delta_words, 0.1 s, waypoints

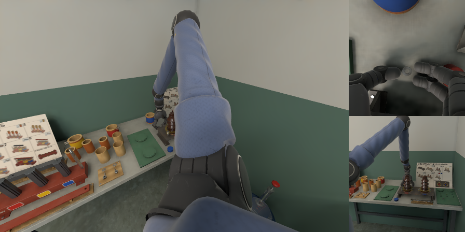R -118 648 834, 0 100 0, 79 0 62, 24, tips 0 -24 159, 15 23 160, -15 23 160. Base. Head -68 32. Camera 642, 0 53 85, 100 0 0

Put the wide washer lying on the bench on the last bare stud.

R right 0 close 10t500505500i500494500m500495500 B500500500 E501500
